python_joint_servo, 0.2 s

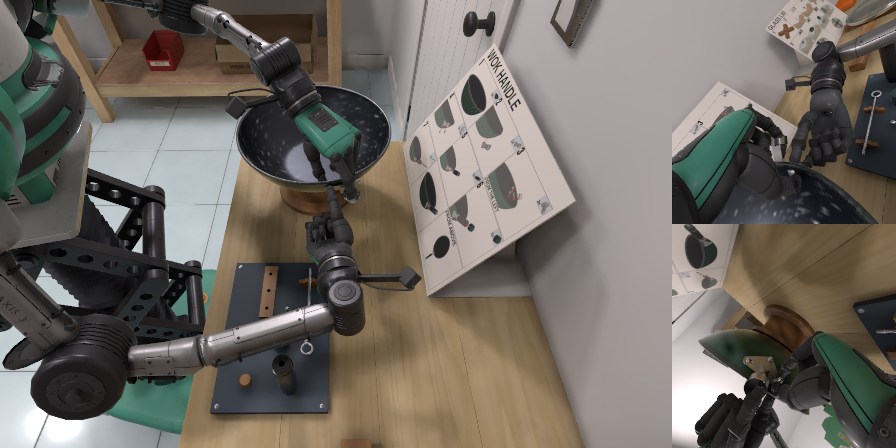R joints 12 27 -3 84 105 -84 91, 465 -149 134, 9 90 43, 8 42 -90, 0, tips 16 36 124, 16 56 125, 6 45 63, -10 43 56, -22 42 51. L joints 69 19 -78 94 56 -46 15, 476 -150 154, 11 -20 -97, -47 85 -23, 32, tips 15 -13 124, 15 -76 125, 6 -45 63, -10 -43 56, -22 -41 51. Torso joints 304. Base. Camera 341 -603 646, 17 60 -78, 96 -29 -1
right.servo_j([0.210, 0.474, -0.054, 1.468, 1.839, -1.458, 1.590])
right.gripper.move(0.000)
right.move_thumb(0.016, 0.036, 0.124)
right.move_index(0.016, 0.056, 0.125)
right.move_middle(0.006, 0.045, 0.063)
right.move_ring(-0.010, 0.043, 0.056)
right.move_little(-0.022, 0.042, 0.051)
left.servo_j([1.208, 0.329, -1.358, 1.648, 0.970, -0.807, 0.263])
left.gripper.move(0.032)
left.move_thumb(0.015, -0.013, 0.124)
left.move_index(0.015, -0.076, 0.125)
left.move_middle(0.006, -0.045, 0.063)
left.move_ring(-0.010, -0.043, 0.056)
left.move_little(-0.022, -0.041, 0.051)
torso.move(0.304)
base.move(0.000, 0.000, 0.000)

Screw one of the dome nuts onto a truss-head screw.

right.servo_j([0.211, 0.473, -0.057, 1.464, 1.837, -1.457, 1.587])
right.move_thumb(0.017, 0.046, 0.121)
right.move_index(0.018, 0.046, 0.121)
right.move_ring(-0.010, 0.043, 0.057)
left.servo_j([1.208, 0.328, -1.358, 1.646, 0.972, -0.805, 0.261])
left.gripper.move(0.017)
left.move_thumb(0.016, -0.033, 0.121)
left.move_index(0.017, -0.061, 0.123)
left.move_middle(0.006, -0.045, 0.064)
left.move_ring(-0.011, -0.043, 0.056)
left.move_little(-0.022, -0.041, 0.052)
